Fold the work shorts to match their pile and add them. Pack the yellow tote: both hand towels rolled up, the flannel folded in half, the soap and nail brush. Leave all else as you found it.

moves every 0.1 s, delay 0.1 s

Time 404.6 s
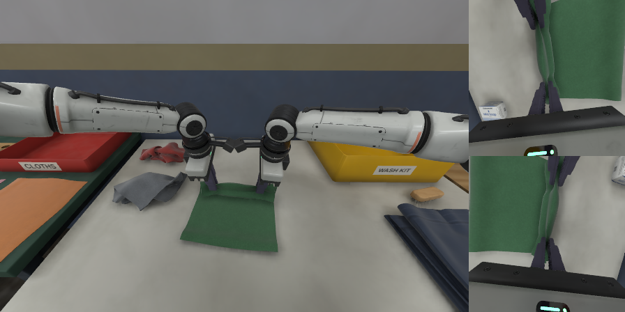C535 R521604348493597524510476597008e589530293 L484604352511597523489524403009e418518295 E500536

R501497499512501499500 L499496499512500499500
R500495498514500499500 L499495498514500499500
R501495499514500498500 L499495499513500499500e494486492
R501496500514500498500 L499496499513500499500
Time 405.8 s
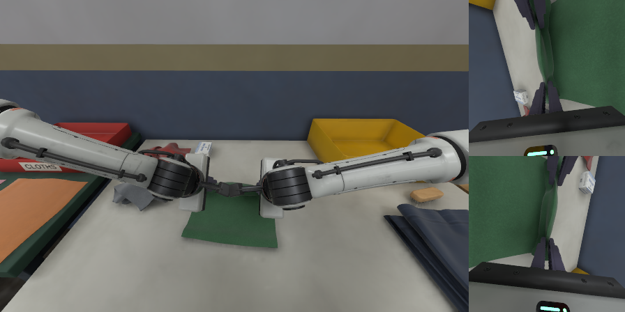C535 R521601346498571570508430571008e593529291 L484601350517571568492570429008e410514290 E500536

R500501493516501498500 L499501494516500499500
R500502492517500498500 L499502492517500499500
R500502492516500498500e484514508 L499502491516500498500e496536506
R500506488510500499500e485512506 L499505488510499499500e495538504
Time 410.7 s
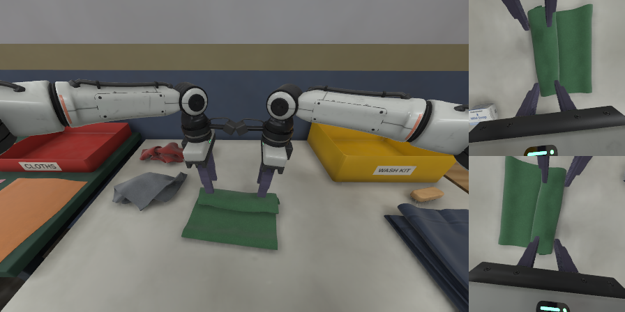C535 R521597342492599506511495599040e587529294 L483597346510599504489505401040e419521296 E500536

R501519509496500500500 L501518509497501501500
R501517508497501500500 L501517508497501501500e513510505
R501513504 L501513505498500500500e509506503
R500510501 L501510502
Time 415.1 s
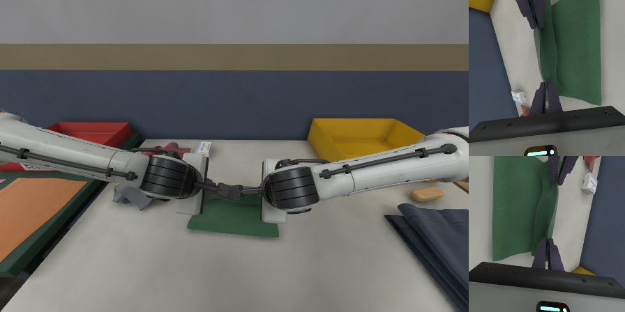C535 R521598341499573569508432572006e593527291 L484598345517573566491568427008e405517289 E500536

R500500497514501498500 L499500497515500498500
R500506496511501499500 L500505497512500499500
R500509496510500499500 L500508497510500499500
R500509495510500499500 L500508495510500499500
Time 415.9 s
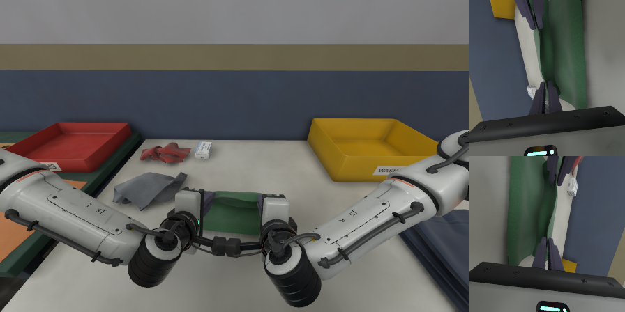C535 R520602335500547588505412546006e585538296 L483602339519547586494588453007e407532294 E500536

R500508490496501500500 L499508490497500500500e503500501
R500508490496500500500 L500508491496500500500
R500505494498500500500
L500502498
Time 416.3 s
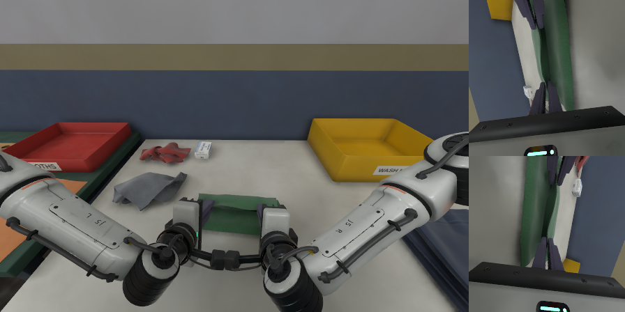C535 R520606330501550587506413550006e583540296 L483606335519549585495587451007e408533294 E500536

hold
hold
R500499500498500500514 L499499500499500501508
R500499500497500500506 L499499500497500501514
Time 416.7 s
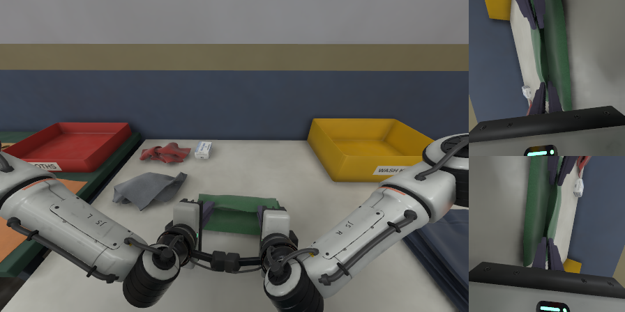C535 R520606330501550586506414550006e583540296 L483606334519550584494586450008e408533294 E500536

R500499500497500500500 L500499500496500500504
R500499500497500500511 L500499500497500500510
R500498500497500500500 L500499499497500500500
R500498499497500501500 L500498499497500500500
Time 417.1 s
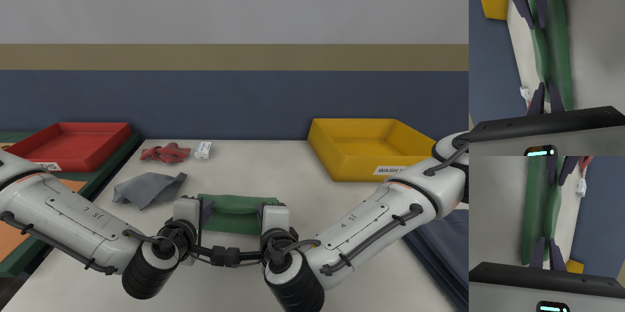C535 R520606330501555584506416554012e584538296 L483606334519554582494584446012e407531294 E500536

R500498495496500501506 L500497495496500501500
R500497492496500500507 L500497491495500501500
R499496490496500500500 L499497490495500501500
R499495490495500500504 L499496491495500501505
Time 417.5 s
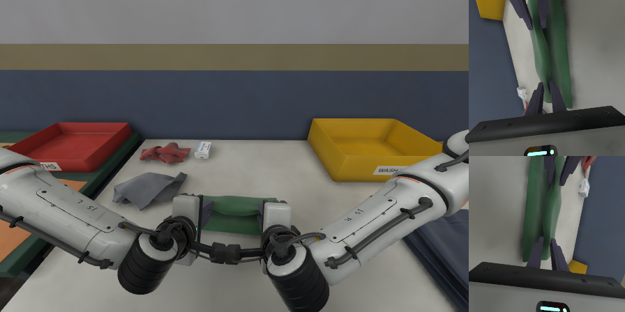C535 R520604327500559581507420559019e586537295 L483605331518560578493580441018e406528293 E500536

R500492495492500501500 L500493495492500501500
R500490499489500501503 L500489499489500501504
R500488500487500501500 L500487500487500501500
R500488500486500502504 L500488500487500501504
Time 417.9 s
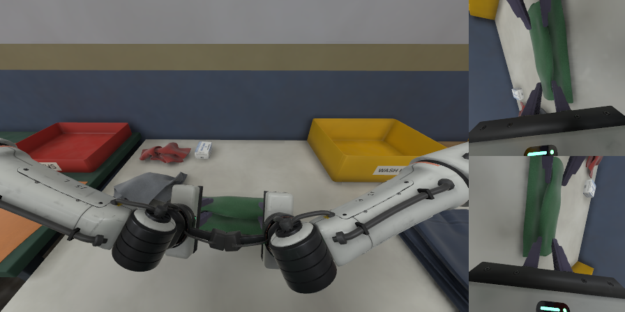C535 R520601325499570572508428569026e589533293 L482601330517570570492571431027e404522290 E500536

R500487500487500502500 L500488500487500501500
R500488501487500501500 L500488501486499502500
R500493505485500501500e507490494 L500493505484499502500e503484495
R501499510483500502505e506494496 L500499509483500502505e506491499
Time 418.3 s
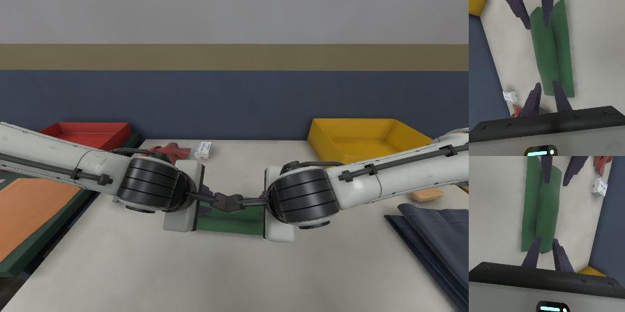C535 R520596326498583556509444583030e595527290 L482596330515583554490555417031e403514287 E500536

R501501512482500502500 L500501512482500502500e508498504
R501501512482500502500 L501501512482500501500e511504508
R501501512482500502500 L501501511482500501500e513507510
R501500512482500502505 L501500511482500502505
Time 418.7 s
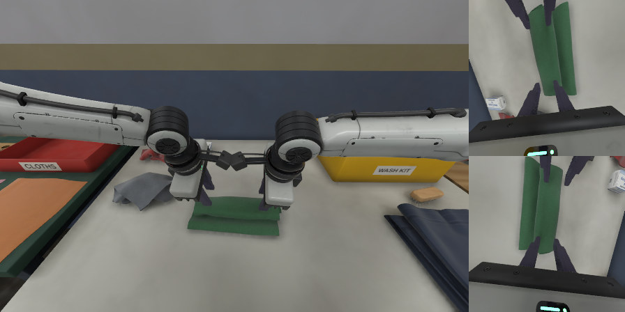C535 R520596331495595532511469595035e596526289 L483596335512595530490531406036e406512288 E500536

R500500511482500502500 L501499511482500502500
R500499510484500502500 L501499510484500501500
R500499506490500501500 L500500506490500501500
hold
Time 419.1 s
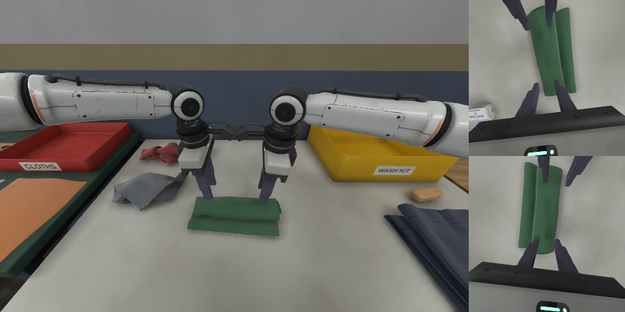C535 R520595335492599507511494599040e591529292 L483595340510599505489506401041e415517293 E500536

hold
hold
R498504483502499500495 L498503482501499500495
R496507466502498500490 L496506463502498500490e479490488
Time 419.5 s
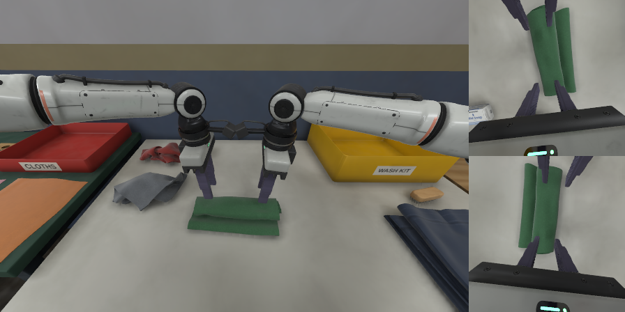C535 R520596335492599506511495599040e590529292 L483596339509599504489505401041e416518294 E500536

R495507458502498500500 L494506455503498499500e477488486
R496508461502498500500 L494508458502498500500
R497512475 L497513473
R499517489 L499517489
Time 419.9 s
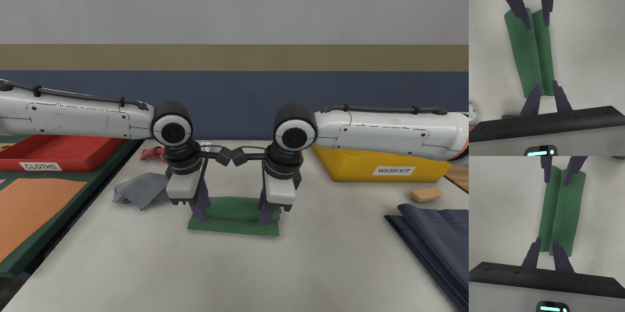C535 R518599318492599509508491599030e596529290 L481599321509599508492509401031e407514289 E500536

R499519496 L500519496
R500519497e499505501 L500519497
R500514498 L500514498
R500509500 L500510499
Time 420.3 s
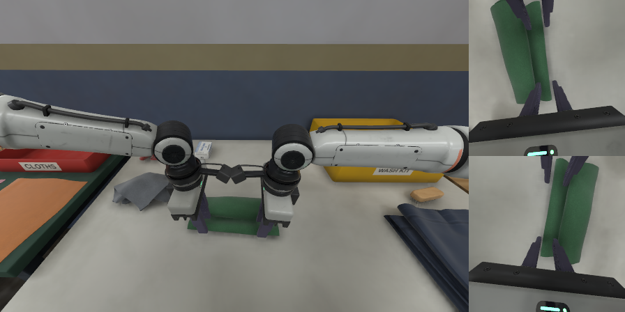C535 R518607316492599509508492599030e596532290 L481607319509599507492508401031e407517290 E500536

R500507500 L500507500
R500507500 L500507500
R500507500 L500507500
R500507500500500500494 L500507500500500500494
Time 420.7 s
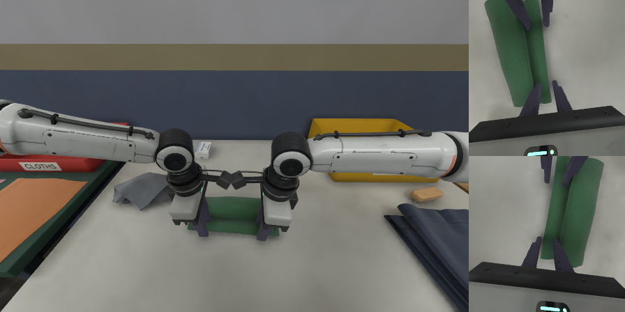C535 R518610316492599509508492599030e596534291 L481610319509599507492508401031e407519291 E500536

R500505501 L500505501
R500502502500500500488 L500503502500500500488
R500502502 Le501499500
R500502502501500500483 L499503501500500500492
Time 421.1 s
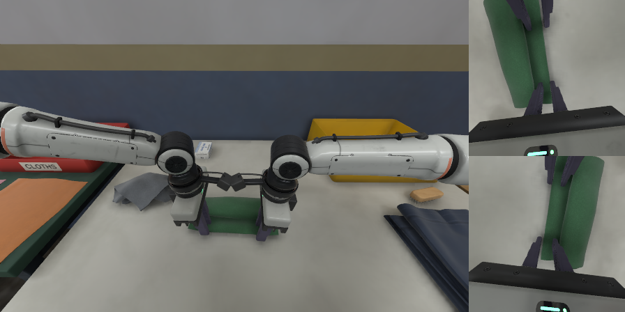C535 R518611317491599509508491599020e596535291 L481611320509599508492509401019e407519291 E500536

L499503502
R501503502500500500493 L499503502500500500494
R501503503 L499503502
R502503503500500499500 L499505502
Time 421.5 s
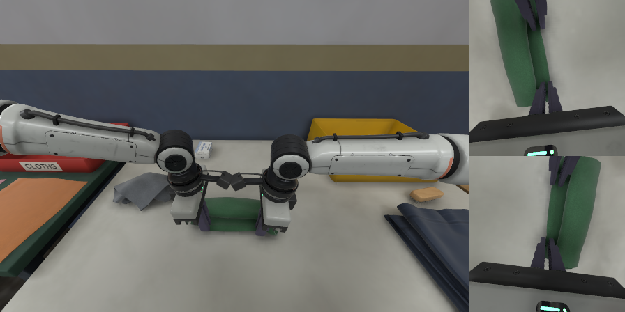C535 R518611317491599510508490599009e596535291 L481610320510599509492510401007e407519291 E500536

L499505502500500500500
R501503502 L499505502
R501502502 L499505502
R501502502499500500500 L499504502499499500500
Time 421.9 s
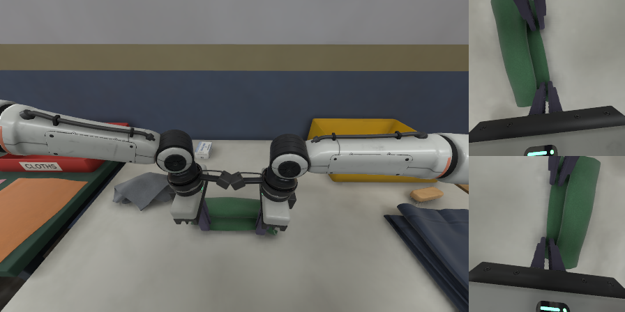C535 R518611318492599511507490599009e595535291 L481610321510599509492510401007e407519291 E500536

L499504501498500501500
R501501501498501500500 L499503502497500501500
R502497502494501500500 L499499502494500501500
R502494503489500500500 L499496502490500501500
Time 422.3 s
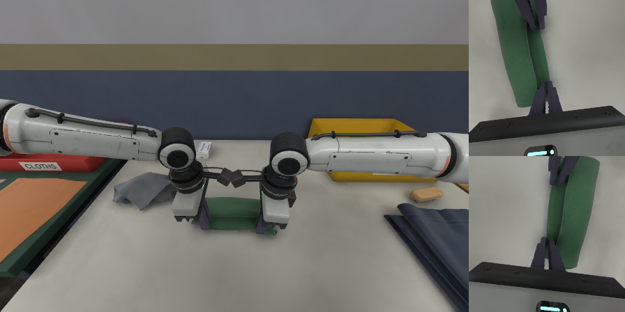C535 R518610318491599508508493599008e595535291 L481610321510599506492507401007e408519292 E500536

R501492502488500500500 L499493503488500501500
R501491502488500500500 L499491503488500501500
R501491504486500501500 L499491504487500501495
R501493505484500501500 L500493505485500501500e521507510
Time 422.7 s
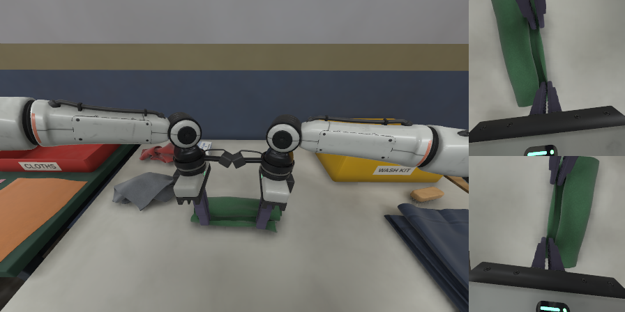C535 R518607319490599490508511599007e592535292 L481607322508599488492489401005e411522293 E500536

R501494506484500501500 L500494506483500502500
R501494506484500501500 L500493506484500502500
R501495506485500501500 L500495505486500501500
R500497506487500500500 L500497506487500501500
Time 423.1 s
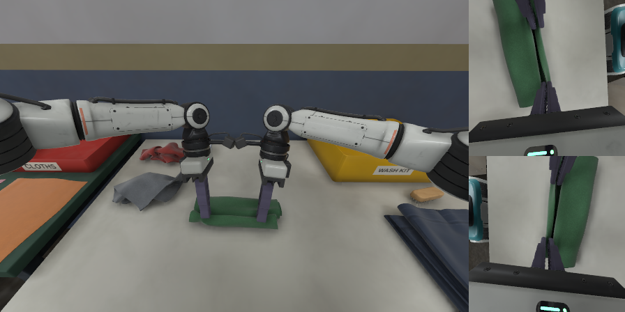C535 R518604322488593466507535593007e585538295 L481604325507593465492465407003e421526298 E500536

R500498506488500500500 L500498507487500502500
R501498506488500501500 L501498506488500502500
R501499504493500500500 L501499503493500501500
R500500501
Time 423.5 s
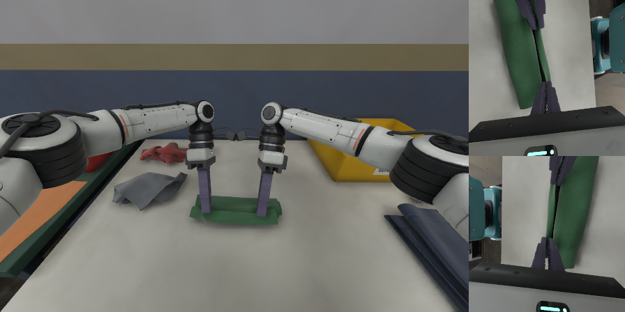C535 R518603324486585449506552585007e574542298 L481603327505585448493448415003e434534301 E500536

L499500500500500500500
R500500500500500500500
hold
hold
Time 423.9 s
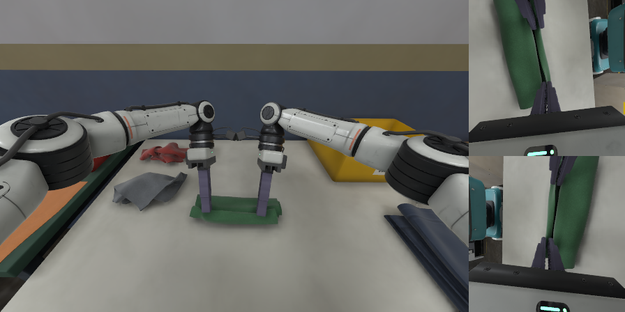C535 R518603324487585449507552585007e572542299 L481603327505585448493448415003e436535301 E500536

R500497502 L500497501
R501494503500500500506 L500494503500500500514
R501495502501500500500 L500495503500500500506
R500498501502500500510 L500498501501500500514
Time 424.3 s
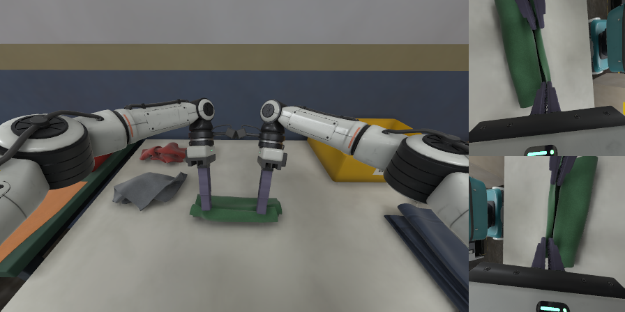C535 R518601325487585449506552585007e572542299 L481601328505585448493448415003e437534301 E500536

R500499502 L500499501
R500499502501500499509 L500499501501500500514
L500499501501500500500
R500498501502500500500e503494499 L500498502503500500514
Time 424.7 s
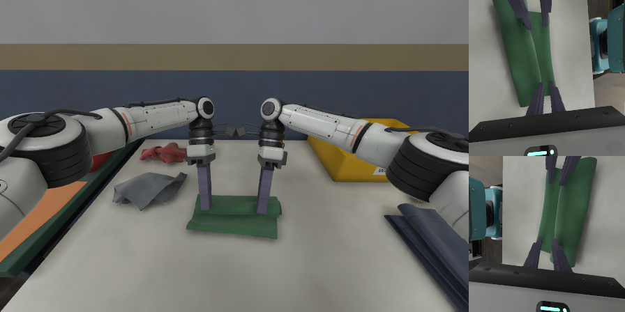C535 R519601326487586451507550586026e572541299 L481601328505586449493449414025e436534301 E500536

R500493503508500500500e514488497 L500493503508500500500
R500487505515500499504e522482495 L500487505514500499500
R500484505518500499500e525480493 L500484505517500498500e470470490
R500484505518500499500e523480492 L500484505518500499500
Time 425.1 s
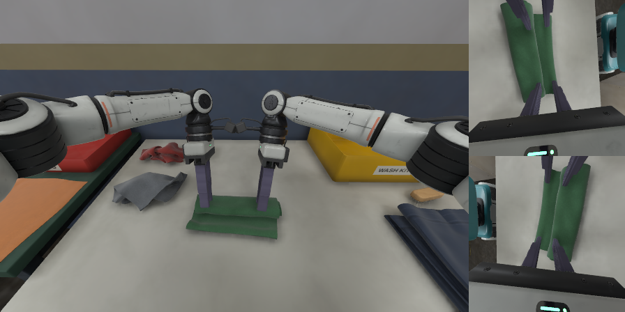C535 R519597327489593464507537593030e577536298 L481597330506593463493463407029e430528300 E500536

R501491501517500499500 L500491500517500499500
R500497495516500499500 L500497495516500499504
R499500493516500499500 L499500493516500498500
R499500493515500499500 L500499493515500498500
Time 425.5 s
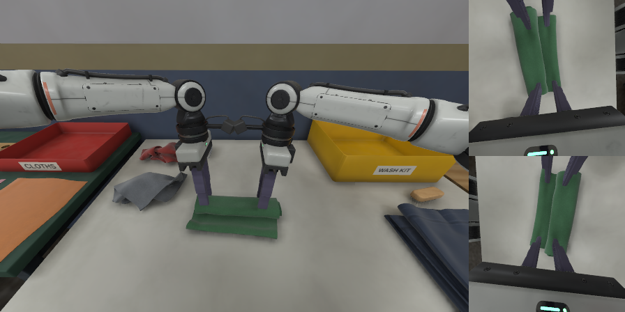C535 R519594326491599490508511599030e587529294 L481594329508599488492489401029e418517294 E500536

R500499495509500500500 L500499495509500499500
L500500498503500500504
L500501500500500500504
L500501500499500500504
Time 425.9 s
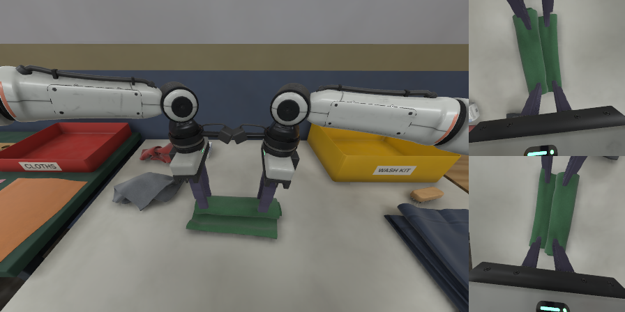C535 R519593325491600501508499600030e592527291 L481593328509600500492501400029e411513291 E500536

hold
hold
hold
hold
R502510515500500500505 L502509514
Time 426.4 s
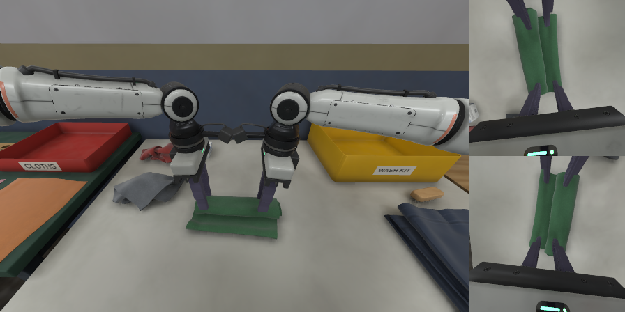C535 R519593325491600501508500600030e592527291 L481594328509600499492500400033e411514291 E500536

R503519529500499500510 L504519528500499500507
R504524535e487511507 L504524534e519516512
R504522532500499500500 L503522531e519515511
R503516520 L502516519
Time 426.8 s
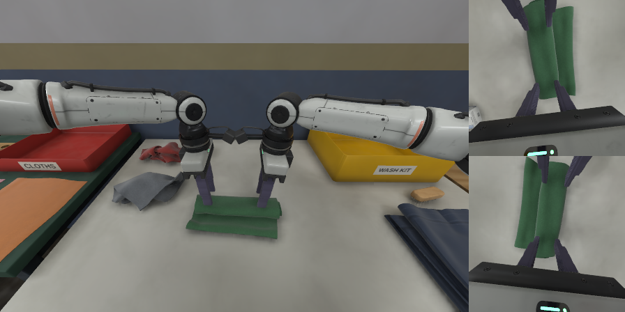C535 R520601336491600500507501600040e589531293 L483601339509600499493499400040e417519294 E500536

R501512507 L501512507
R500509501 L500509501
R500509500 L500509500
R500510500 L500510500
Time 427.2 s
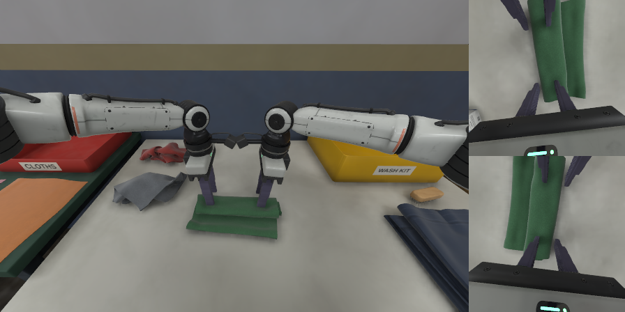C535 R521607340491600500506500600040e586534295 L483607342509600499493500400040e420523297 E500536

R500509500501500500495 L500509500500500500495
R500506499 L500507499
R500504498500500500489 L500505498500500500490
R500504498 L499504497
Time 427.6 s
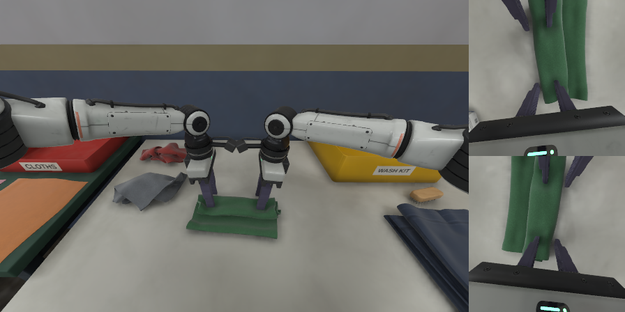C535 R520609340491600501506500600040e587535295 L483609343509600499493500400039e420525297 E500536

R501504498500500499488 L499504497500500500491
R501504498 L499504498
R501504498500500500493 L499504498500500500492
R501503498
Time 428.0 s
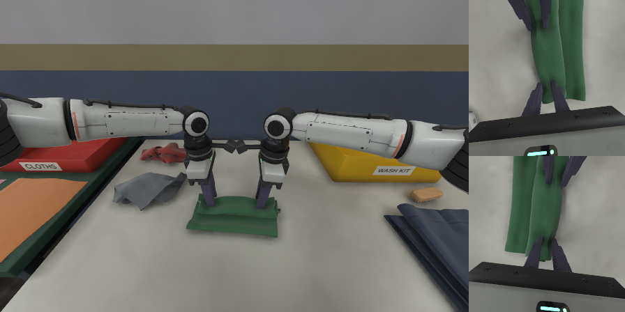C535 R520609339491600501506500600018e587535295 L483609341510600499493500400018e419524297 E500536

R501504499500500500493 L499505499500500501494
R501504498 L499504498
R501503498500500499495 L499504498500500500494
hold
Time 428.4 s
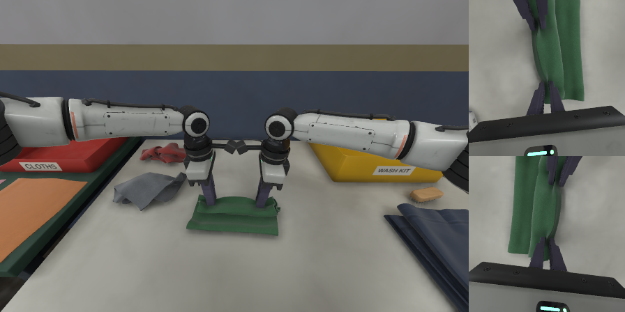C535 R520609338490600501506500600009e588535295 L483609341509600500493500400010e419524297 E500536

R501504498 L499504498500500500495
L499504497500500501495
R501503497
R501503497500500500500 L499504498
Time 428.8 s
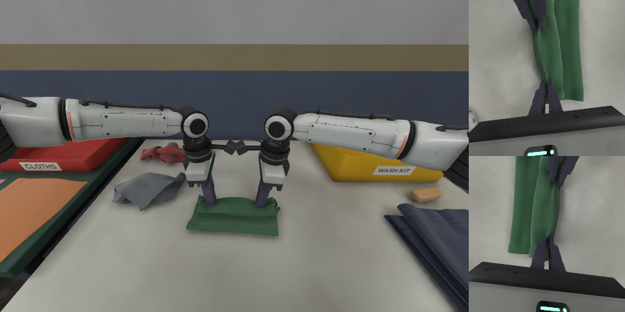C535 R520609338491600501506499600009e588535295 L483609340509600500494501400008e418524297 E500536

R501503498501500500500 L499503498501500500500
R501502499
R501501499502500499500 L499502498502500500500
R501499498508500499500 L498499498508500500500e493489495
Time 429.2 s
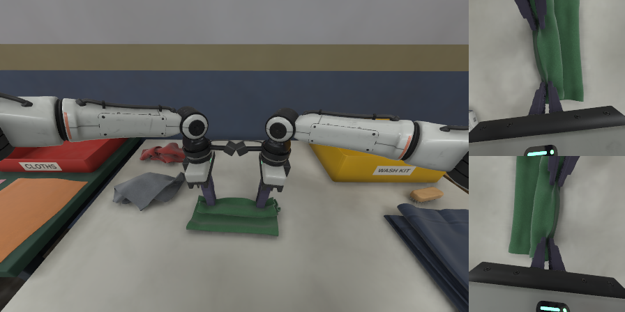C535 R520608337491600503506498600009e589535294 L483608340510599502494503400008e418523296 E500536

R501495497514500499500 L498495497514500500500
R501492497516500499500 L498493497516500500500
R500491498516500499500 L499492498516500500500
R500491498516500499500e509489494 L500490498516500499500
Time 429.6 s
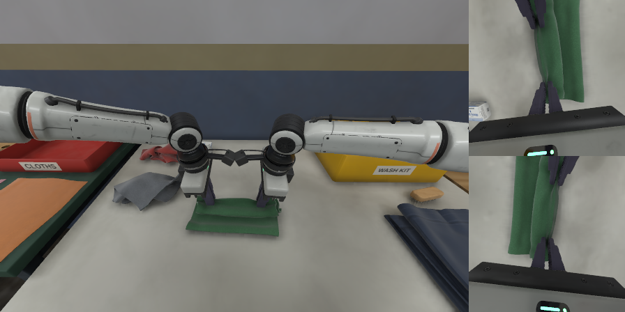C535 R520606336492597523506477597008e593532292 L483606339510597522494523403008e413517293 E500536

R500490498515500499500e507489495 L500490498515500499500
R500493498509500499500e502495498 L500494499509500499500
R500498500e499498500 L500498500
hold
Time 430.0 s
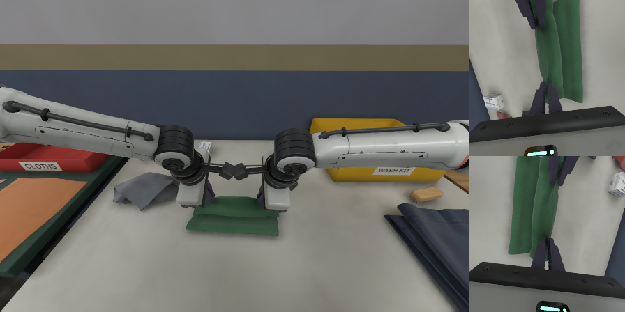C535 R520602336494592540506461592008e596529290 L483603338512592538494539408008e410512289 E500536

hold
hold
hold
R500497500507500500500 L500496500508500500500e501492497
R501492500514500499500 L500492500515500500500
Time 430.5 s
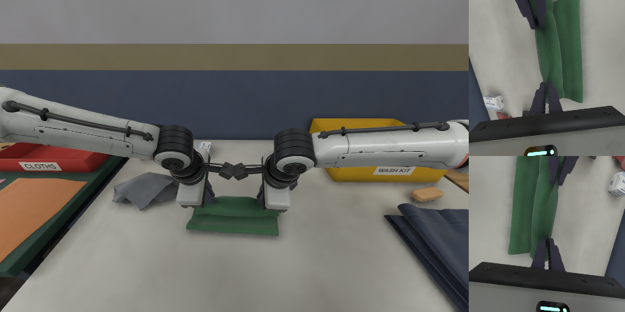C535 R520603336494592539505461592008e596528290 L483603338512592538494539408008e409512289 E500536

R501489499517500499500 L500490499517500500500
R500490500517501499500 L499491500516500499500
R500493500516501499500 L499492500517500499500
R500495498516500499500 L499494499517500499500
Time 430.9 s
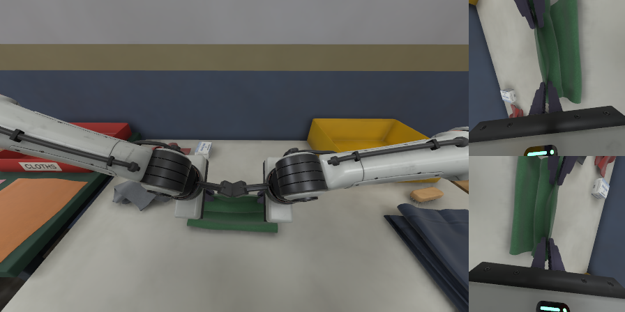C535 R520599335495581559505441581008e597528289 L483599338513581558495559419007e409509288 E500536

R500495497517500499500 L500495498517500499500
R500496498516500499500 L500496498516500500500e508510508
R500501497513500499500 L500500497514500500500e510511509
R500505497511500499500 L501505496512500499500
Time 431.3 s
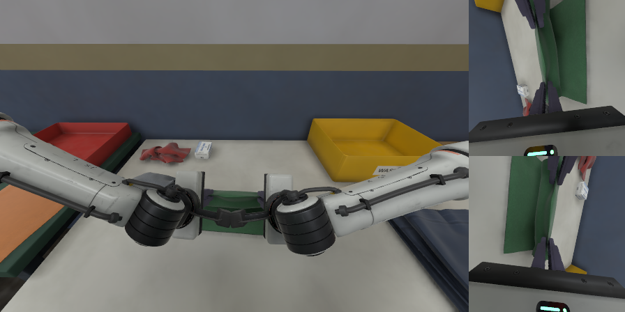C535 R520597335496564577504423564007e594530291 L483597337514564576496577436007e410513290 E500536

R500508496510500499500e486510507 L500508496510500499500
R500508495510500499500e485512507 L500508496510500500500e507525511
R499509490509500499500e485516507 L500509490509500500500e504533510
R499510485507500500500 L499510485507500500500
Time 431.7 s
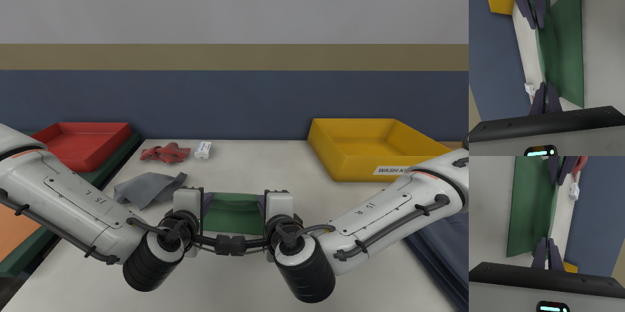C535 R520599333496551586503414551007e589535294 L483599335515551585497586449007e414521294 E500536

R499509485502501500500 L499509486502500500500
R500509488498501500500 L500508488498500500500
R499508491496500500500 L499508490497499500500
R500508491496500500500 L499508491496499500500
